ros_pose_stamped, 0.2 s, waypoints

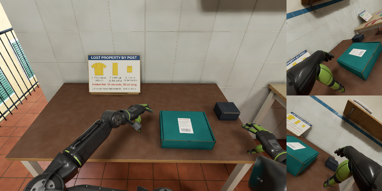R 492 -54 968, 56 38 -73, 66 33 68, 96, tips 15 -11 123, 21 105 124, 4 105 125, -12 106 122, -28 103 103. L 389 420 1002, 36 -23 -90, -91 14 -40, 96, tips 15 11 123, 21 -106 124, 4 -105 125, -13 -106 122, -28 -104 103. Base. Camera -127 211 1572, 74 31 -60, 39 -92 -1
right_pose: {position: {x: 0.4915, y: -0.0536, z: 0.9675}, orientation: {x: 0.475, y: 0.801, z: 0.331, w: 0.155}}
right_gripper: {position: 0.0960}
right_thumb: {thumb_x: 0.0149, thumb_y: -0.0111, thumb_z: 0.1232}
right_index: {index_x: 0.0212, index_y: 0.1054, index_z: 0.1243}
right_middle: {middle_x: 0.0039, middle_y: 0.1053, middle_z: 0.1252}
right_ring: {ring_x: -0.0123, ring_y: 0.1060, ring_z: 0.1216}
right_little: {little_x: -0.0279, little_y: 0.1035, little_z: 0.1026}
left_pose: {position: {x: 0.3892, y: 0.4202, z: 1.0025}, orientation: {x: -0.622, y: 0.752, z: -0.208, w: 0.069}}
left_gripper: {position: 0.0960}
left_thumb: {thumb_x: 0.0148, thumb_y: 0.0113, thumb_z: 0.1233}
left_index: {index_x: 0.0211, index_y: -0.1057, index_z: 0.1241}
left_middle: {middle_x: 0.0040, middle_y: -0.1052, middle_z: 0.1255}
left_ring: {ring_x: -0.0129, ring_y: -0.1063, ring_z: 0.1220}
left_little: {little_x: -0.0282, little_y: -0.1035, little_z: 0.1027}
base: {forward: 0.0000, left: 0.0000, turn_left: 0.000}

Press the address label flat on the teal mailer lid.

right_pose: {position: {x: 0.4954, y: -0.0601, z: 0.9708}, orientation: {x: 0.473, y: 0.803, z: 0.329, w: 0.152}}
right_thumb: {thumb_x: 0.0156, thumb_y: -0.0121, thumb_z: 0.1230}
right_index: {index_x: 0.0211, index_y: 0.1043, index_z: 0.1245}
right_middle: {middle_x: 0.0040, middle_y: 0.1056, middle_z: 0.1251}
right_ring: {ring_x: -0.0122, ring_y: 0.1060, ring_z: 0.1216}
right_little: {little_x: -0.0276, little_y: 0.1044, little_z: 0.1019}
left_pose: {position: {x: 0.3840, y: 0.4306, z: 1.0032}, orientation: {x: -0.622, y: 0.751, z: -0.209, w: 0.069}}
left_thumb: {thumb_x: 0.0149, thumb_y: 0.0122, thumb_z: 0.1232}
left_index: {index_x: 0.0211, index_y: -0.1062, index_z: 0.1241}
left_middle: {middle_x: 0.0041, middle_y: -0.1050, middle_z: 0.1254}
left_ring: {ring_x: -0.0128, ring_y: -0.1067, ring_z: 0.1220}
left_little: {little_x: -0.0280, little_y: -0.1039, little_z: 0.1027}
base: {forward: -0.0002, left: 0.0001, turn_left: 0.000}
